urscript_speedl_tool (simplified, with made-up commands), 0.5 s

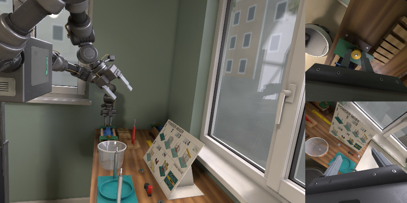R -127 118 868, 65 70 28, 74 -50 -46, 90. L -313 471 1542, 0 100 0, 85 0 53, 28. Base. Camera 580, 2 16 99, 100 -10 0

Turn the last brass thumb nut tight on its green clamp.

right: speedl(in_tool([0.000, 0.000, 0.000, 0.00, 0.00, 0.00]), a=5)
right: rq_move(47)
left: speedl(in_tool([0.000, 0.000, -0.001, 0.00, 0.00, 1.08]), a=5)
left: rq_move(209)
set_base([0.000, 0.000, 0.000])
